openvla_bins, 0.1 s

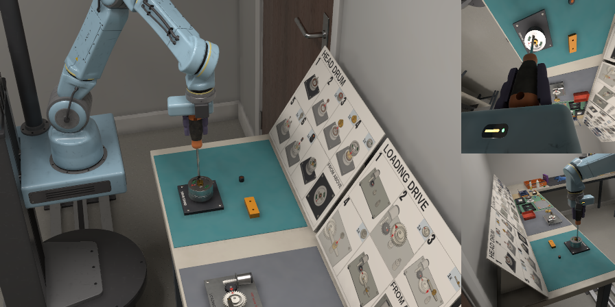R -67 -59 1759, 2 80 59, 100 -7 6, 31. Base. Camera 2006, -2 -80 -60

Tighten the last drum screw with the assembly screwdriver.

128 124 125 128 128 128 1 128 128 128
